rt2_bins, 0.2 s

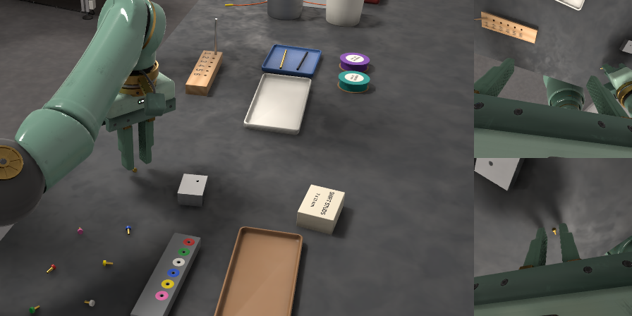R 474 28 29, -2 1 -100, -71 -71 1, 20. L 526 241 242, 0 0 -100, 0 -100 0, 110. Camera 679 -782 563, -6 84 -54, 100 9 3

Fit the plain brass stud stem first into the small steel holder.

0 128 127 122 128 128 129 209 128 128 128 128 128 128 0
